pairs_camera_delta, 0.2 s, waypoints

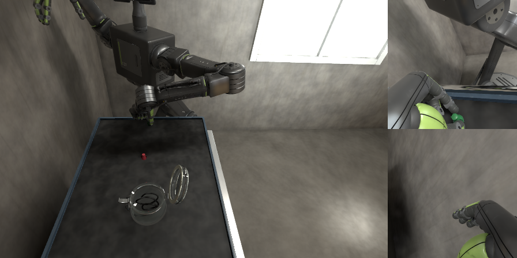R -420 -361 695, -7 77 63, -63 46 -63, 96, tips 15 -12 123, 21 106 124, 4 106 125, -13 107 122, -28 104 102. L -189 -35 902, 10 67 73, 62 53 -57, 3, tips 15 -33 124, 16 -60 125, 6 -44 74, -10 -40 67, -21 -39 60. Camera 577, 7 -77 -63

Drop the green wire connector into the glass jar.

R: position x=+0 y=+0 z=+0 rotation rx=-0.1 ry=+0.0 rz=+0.0 | L: position x=+0 y=-1 z=-1 grip=-3 thumb thumb_x=-1 thumb_y=-3 thumb_z=+0 index index_x=+0 index_y=+3 index_z=+0 middle middle_x=+0 middle_y=+0 middle_z=+1 ring ring_x=+0 ring_y=+0 ring_z=+0 little little_x=+0 little_y=+0 little_z=+0
